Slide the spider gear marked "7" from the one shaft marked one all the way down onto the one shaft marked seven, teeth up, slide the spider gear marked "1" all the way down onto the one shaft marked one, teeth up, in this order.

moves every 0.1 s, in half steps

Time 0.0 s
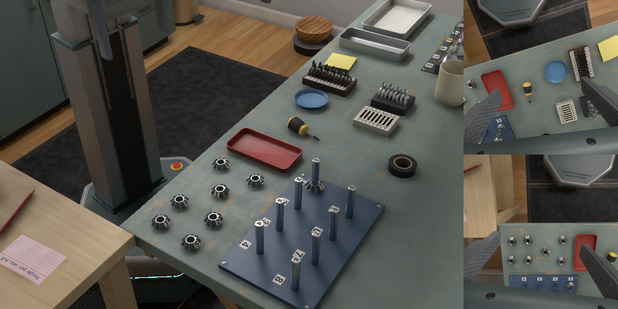C539 R447624493500600500569500572128e370572460 L524629559500600500569500572128e562571634

R499502502 L499502502
R499506502 L499506502
R499518502e502514501 L499518502e498514499
R499536502e502532501 L499536502e498532499
R499554502e500548500 L499554502e500548500
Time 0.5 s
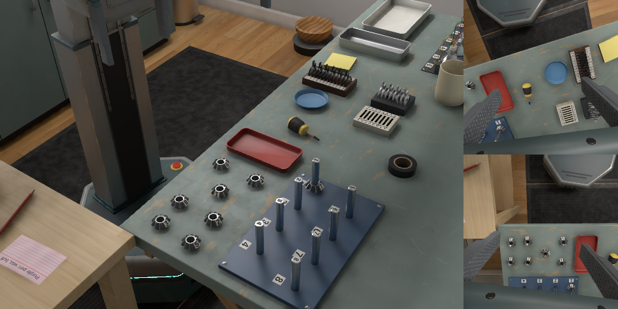C539 R447629493500600500569500572128e370575460 L524633559500600500569500572128e562574634

R499562502e501554498 L499562502e501554498
R499558502e500550500 L499558502e500550500
R498556503e500550500 L499556502e500550500
R498550503e502548501 L499550502e498546499
R499548502e502546501 L498548503e498546499
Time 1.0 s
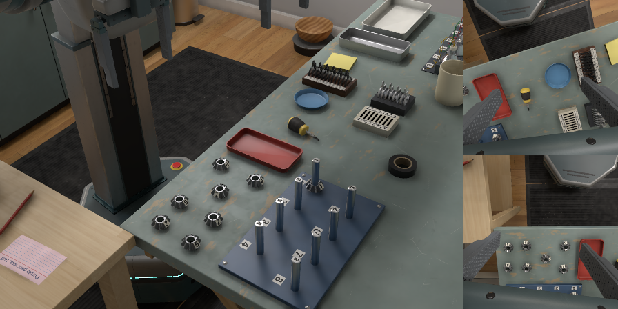C539 R447641493500600500569500572128e370587460 L524646559500600500569500572128e562586634

R499536502e502538504 L499536502e497538500
R499520502 L499520502
hold
hold
hold
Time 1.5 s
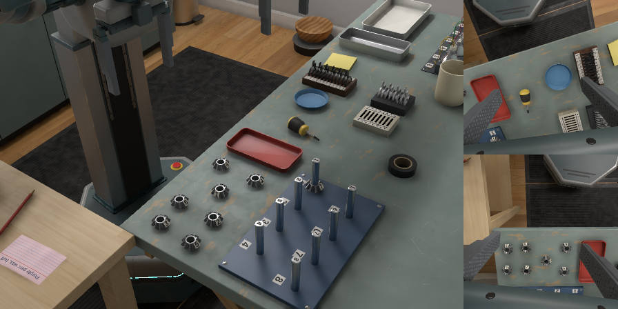C539 R447644493500600500569500572128e370592460 L524649559500600500569500572128e562591634

R499504502
L499504502
R502504501500500500460
R513506499498500499460
R529510494498500499460
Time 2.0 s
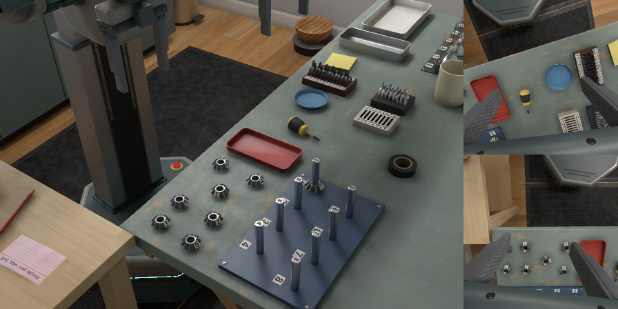C539 R447645493500600500569500572095e371592460 L523649559500600500569500572128e562591634

R555518488497502498460
R579526483497504498500
R601532479493504495500
R613534475493504493500e590500505
R619536475491506491500
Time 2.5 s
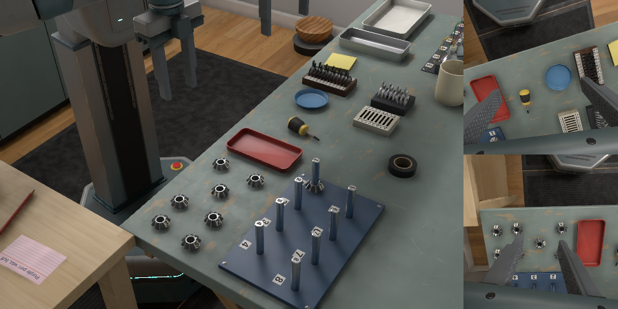C539 R465650489502600497571501570055e386593460 L524649559500600500569500572128e562591634

R620536473490506490500
R620538473490506490500
R621538471488506489500
R621538471488508489500e591510521
R621536471488508489500e590508525
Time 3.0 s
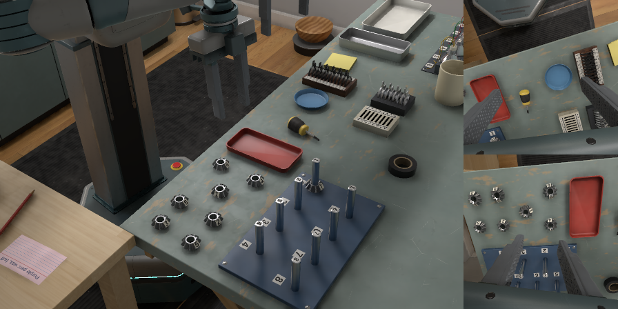C539 R495659482508599489575501566055e406596463 L524649559500600500569500572128e562591634

R620536473488508489500
R620536473488506489500
R619538472489506487500
R616540472491506489500
R609548475491506491500
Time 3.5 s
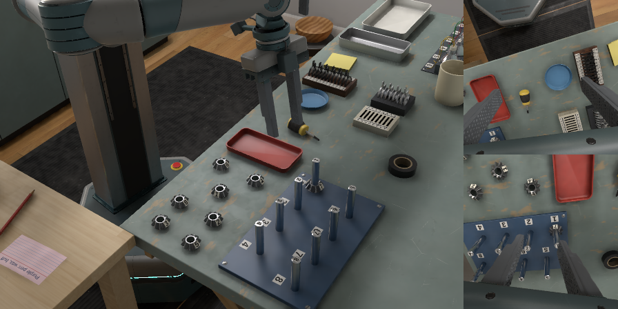C539 R521667476514597482578500562055e427601470 L524649559500600500569500572128e562591634

R598556477491506491500
R576564483493504493500
R552562486493502493500
R529552491
R512538497
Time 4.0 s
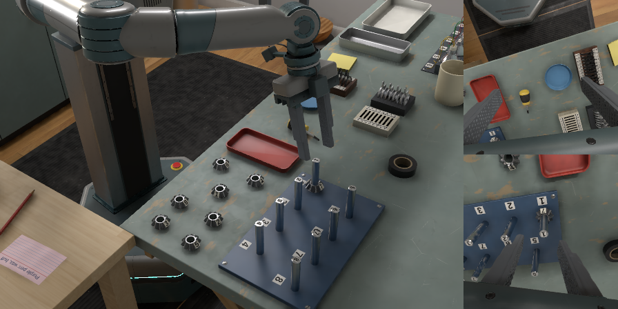C539 R534679472516596478580500560055e439609476 L524649559500600500569500572128e562591634

R503522500
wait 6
R497502500
hold
hold
hold
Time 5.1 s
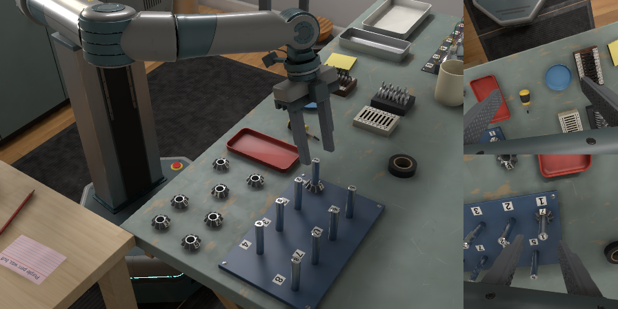C539 R535681472517596477580500560055e439611475 L524649559500600500569500572128e562591634

R498510503
R498524503500502500500
R499546504
R500564503
R500576503
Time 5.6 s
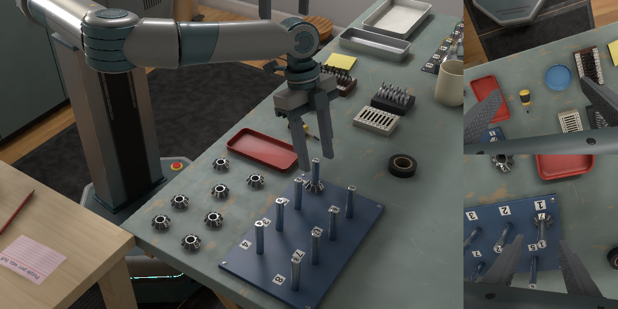C539 R535688472517596477580500560055e440615475 L524649559500600500569500572128e562591634

R499576502
R499566502500500500500
R498552503
R499538502
R497526500
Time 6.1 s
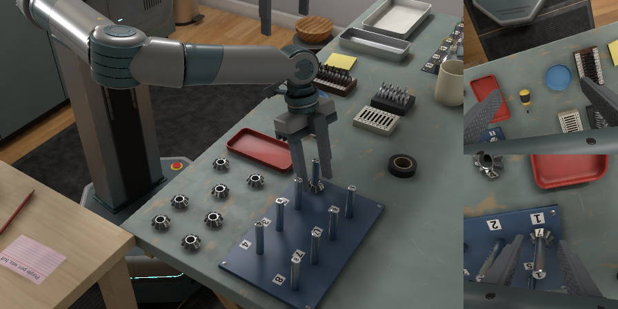C539 R535702473516596477580500560055e441622476 L524649559500600500569500572128e562591634

R497516500
hold
hold
hold
R499500502500500500460
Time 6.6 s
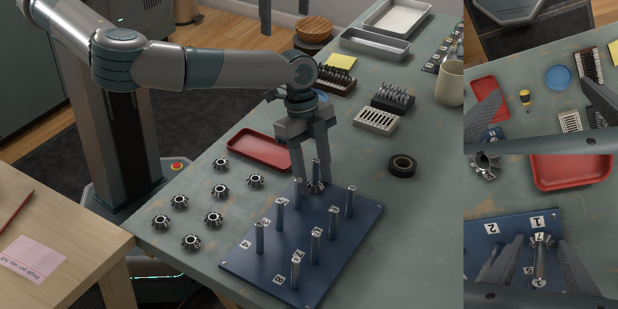C539 R535704473517596477580500560055e441624476 L524649559500600500569500572128e562591634

R499500502500500500460
R497500500500500500460
R499500502
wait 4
R499486502
R499470502
R499448502
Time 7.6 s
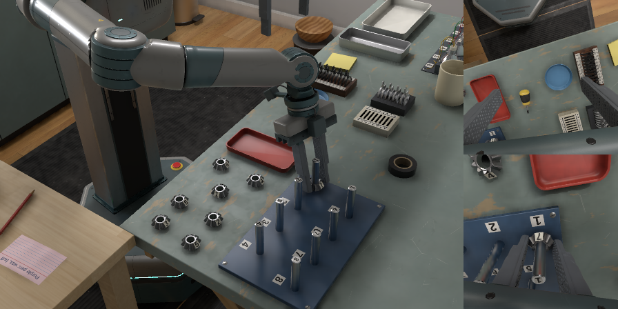C539 R535702473516596477580500560039e441622476 L524649559500600500569500572128e562591634

R499436502
R499428502
R499424502e498448503
R499426502
R498424499
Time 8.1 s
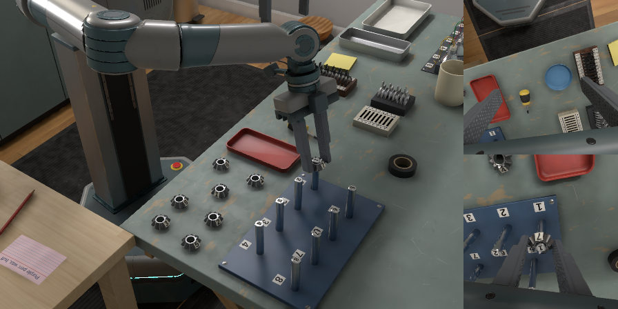C539 R535687473517596477580500560039e440613476 L524649559500600500569500572128e562591634

R496428485
R494438464500498500500
R490454431500496500500
R487472405500496500500
R485488384500494500500
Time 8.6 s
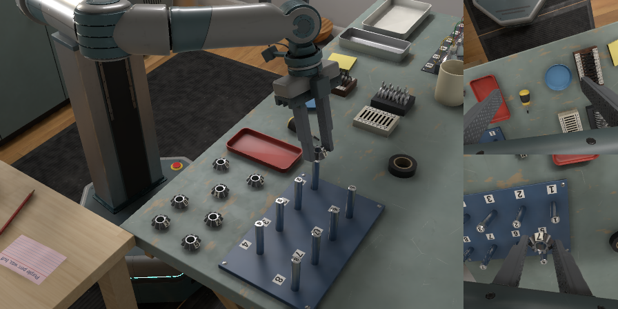C539 R534674465517596478579500561039e438608475 L524649559500600500569500572128e562591634

R485496376500494500500
R485500374498492499500
R485502374498492499500
R486506379
R486512389497496500500
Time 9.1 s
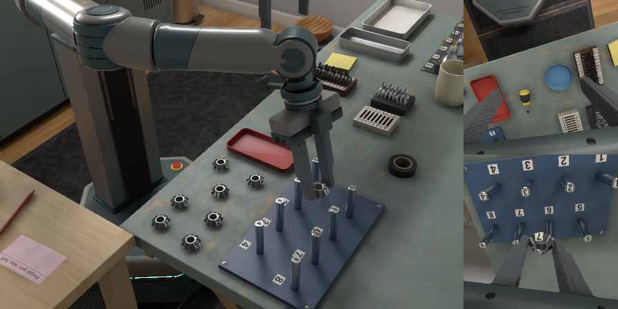C539 R531674435518596480576499565039e438612474 L524649559500600500569500572128e562591634

R488528413496496499500
R491538437
R494542467
R497538488
R498522499
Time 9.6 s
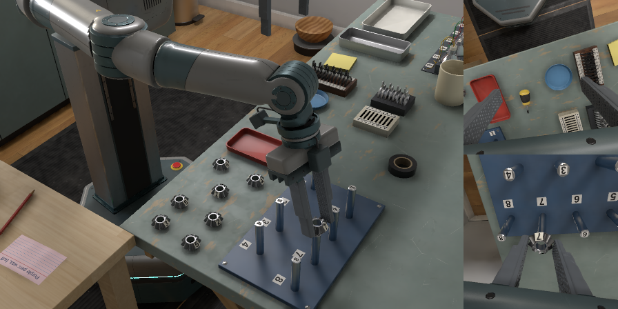C539 R530680422518596479574500567039e443618477 L524649559500600500569500572128e562591634

R499512502500500500500
R499502502
hold
hold
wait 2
R498500503
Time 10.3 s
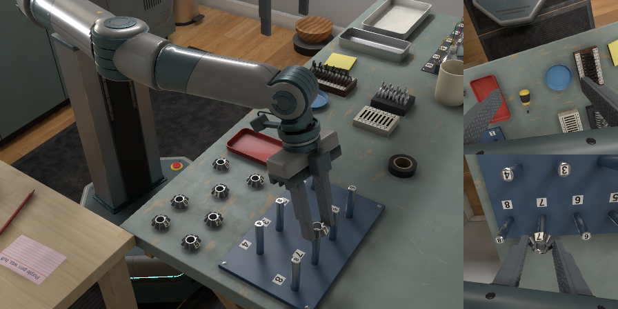C539 R530682421518596479574500567039e443619477 L524649559500600500569500572128e562591634

hold
hold
R496498502
hold
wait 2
R498502503
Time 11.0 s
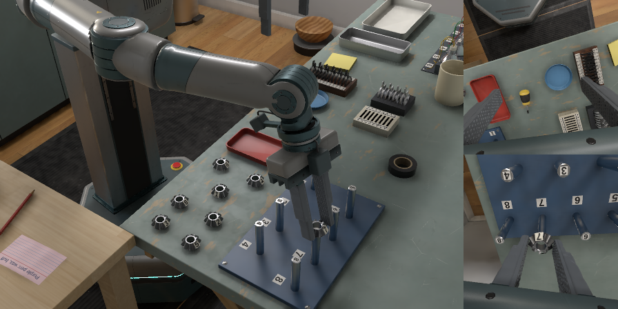C539 R530682422518596479574500567039e443619477 L524649559500600500569500572128e562591634

hold
R496506502
R497508500
R497510500
R499512502
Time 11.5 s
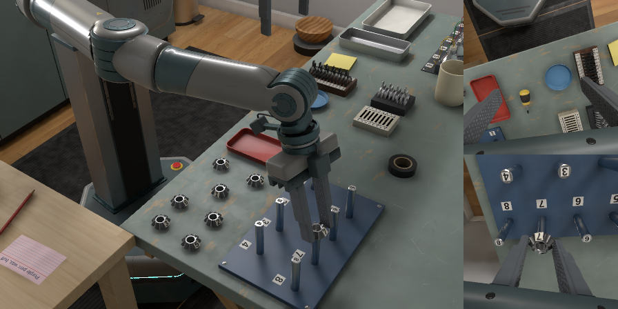C539 R530684422518596479574500567039e443619477 L524649559500600500569500572128e562591634

R498512503
R498514503
R496512502
hold
hold
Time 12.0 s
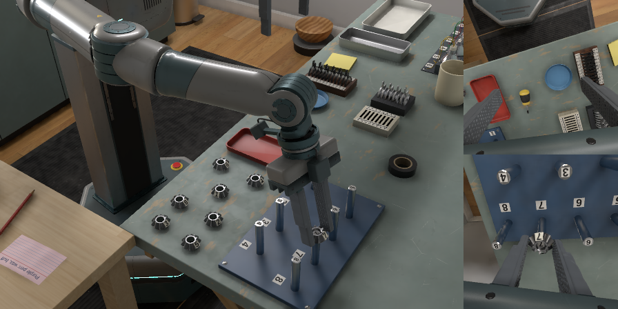C539 R530686422519596479574500567039e442621477 L524649559500600500569500572128e562591634

hold
R498514503
R498528503
R498550503
R496562502
R496566502
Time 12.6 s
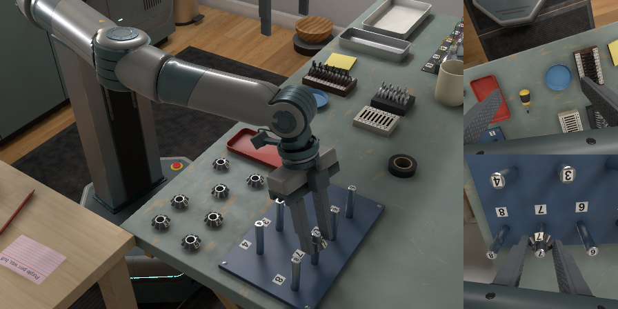C539 R530693422518596479574500567039e443625477 L524649559500600500569500572128e562591634

R496562502
R496548502
R496532502
R498518503
hold
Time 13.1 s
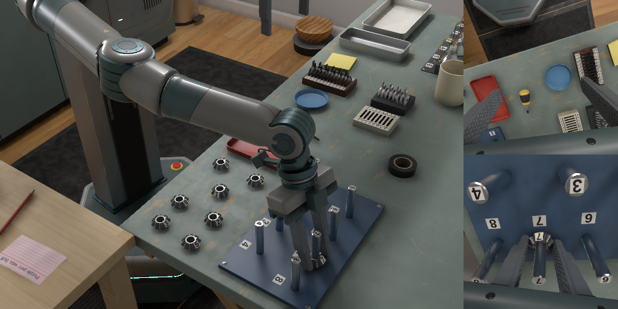C539 R530703422519596479574500567039e443630477 L524649559500600500569500572128e562591634

hold
hold
R496500502500500500516
hold
hold
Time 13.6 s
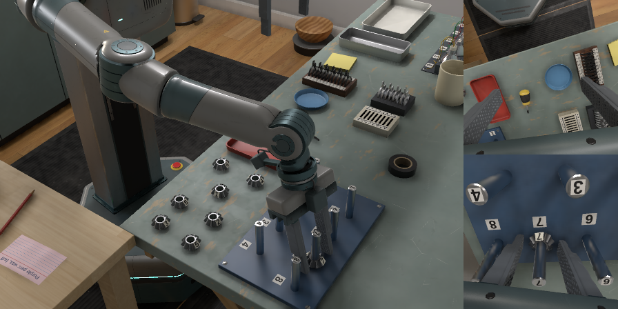C539 R529703422518596479575500567055e443630477 L524649559500600500569500572128e562591634

hold
hold
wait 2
R499484502
R499466502
R499434502
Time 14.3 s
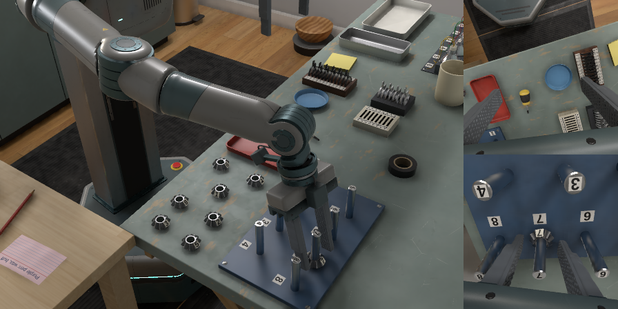C539 R530700422519596479574500567055e443629477 L524649559500600500569500572128e562591634

R498410503
R494390505502500501500
R489388512503502502500
R472408529
R454436551505504503500
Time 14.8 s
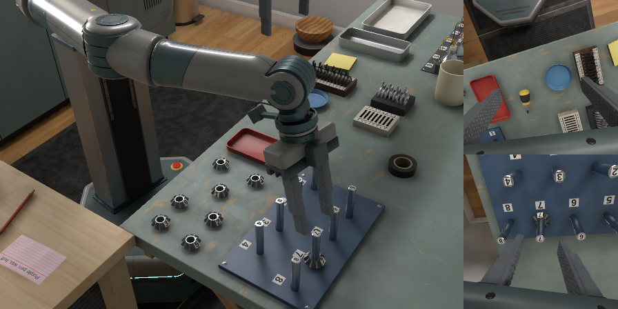C539 R527678425517596480575500566055e440616475 L524649559500600500569500572128e562591634

R433462570507506505500
R418482587510508507500
R409494600511508508500e405468457
R404502606513508509500
R400504608515510510500
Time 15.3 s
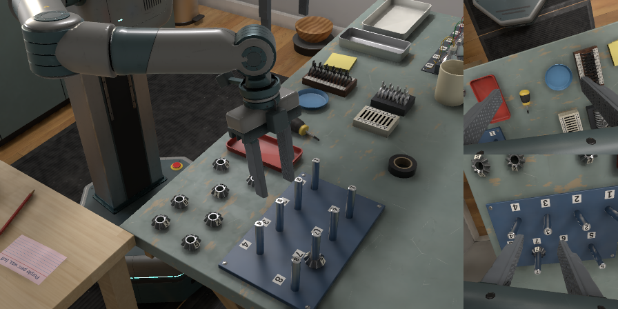C539 R510674444512598485579500561055e419609464 L524649559500600500569500572128e562591634

R399504610516510512500
R402506609516510512500
R403510608515510510500
R411526601515510510500
R423552587513508509500
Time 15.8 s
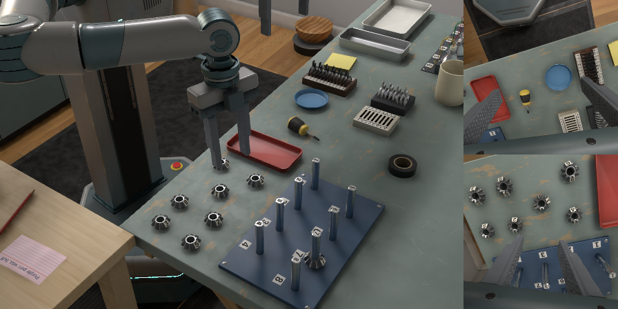C539 R489676467505600494583500555055e403608459 L524649559500600500569500572128e562591634

R441576566511506508500e477526491
R465590539510506507500
R483584520508504506500
R494566508
R498542503503502502500
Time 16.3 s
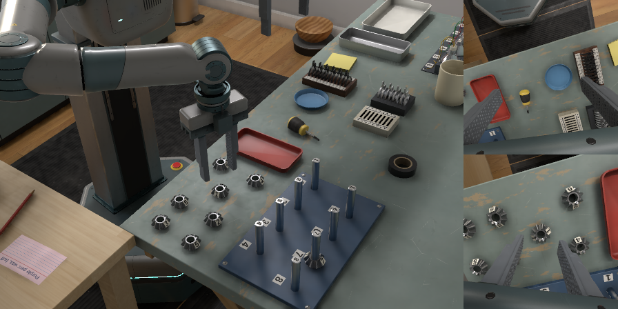C539 R483693474500600499585500552055e400615458 L524649559500600500569500572128e562591634

R498522503
hold
hold
hold
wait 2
R499514502
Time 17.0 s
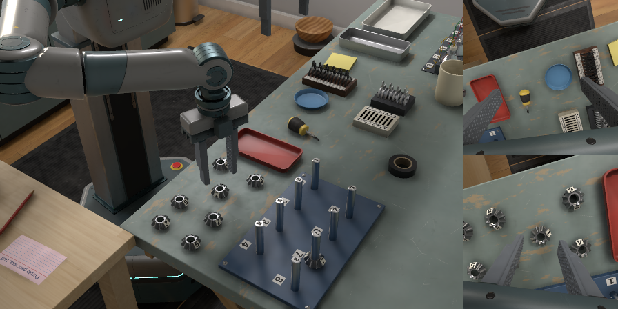C539 R483694474500600500586500552055e401617458 L524649559500600500569500572128e562591634

R499530502
R499550502500502500500
R500558500
R499552502
R497538500
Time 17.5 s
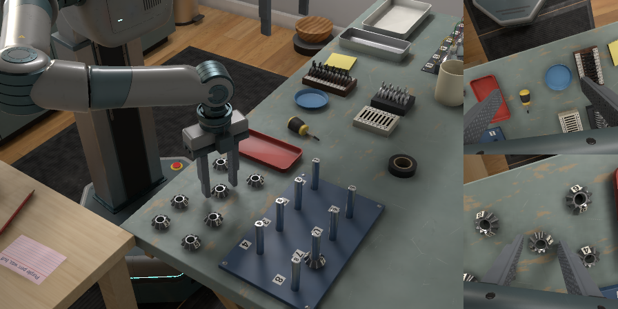C539 R483705474499600500586501551055e402622458 L524649559500600500569500572128e562591634

R499520502
hold
hold
hold
R500500500498500499460
R500500500498500499460
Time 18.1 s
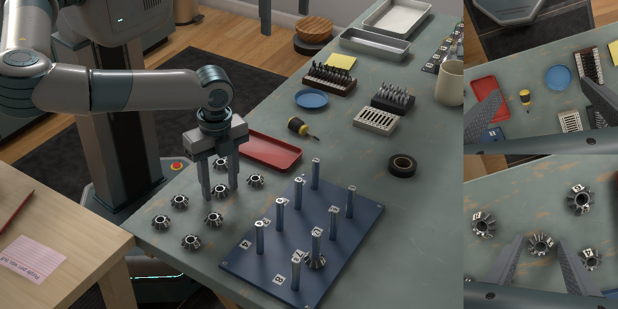C539 R483706474500600500586500551050e402623458 L524649559500600500569500572128e562591634

R497500500500500500460
R497502500500500500490
R499500502500500500490
R499500502500500500490
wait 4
R499488502
R499470502
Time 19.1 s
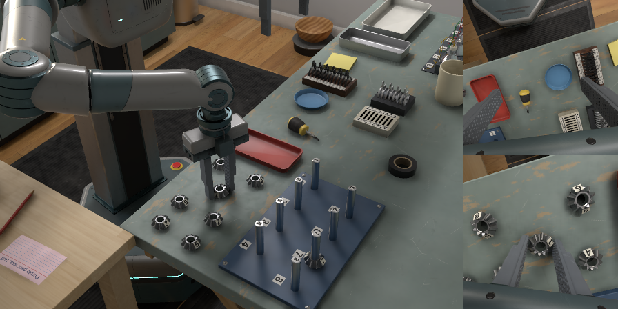C539 R483706474500600500586501551039e402623458 L524649559500600500569500572128e562591634

R499442502
R499420502
R499400502e493440503
R502392501e497436505
R519392501e515438510
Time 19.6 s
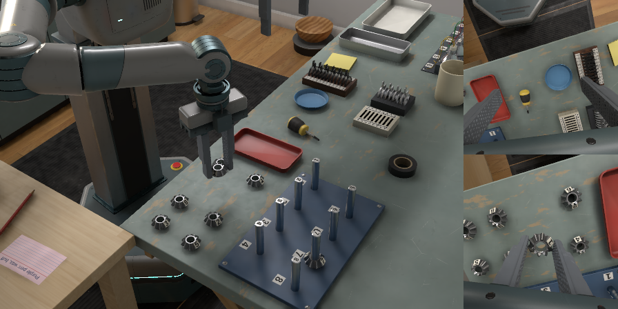C539 R483688474500600500586500551039e400614458 L524649559500600500569500572128e562591634

R540404502e537444517
R575432502
R600458501
R618482503
R625494501
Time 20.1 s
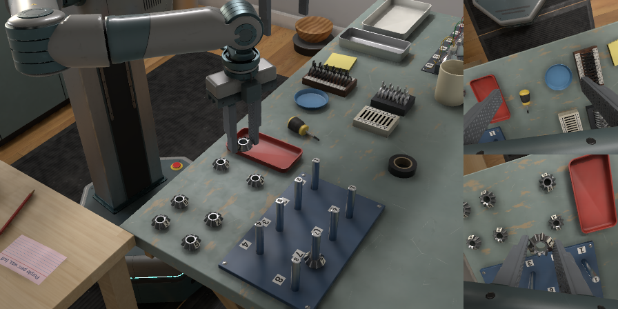C539 R500674474499600501586501551039e416606464 L524649559500600500569500572128e562591634

R626500502
R625502501
R618508501
R608516501
R585530502
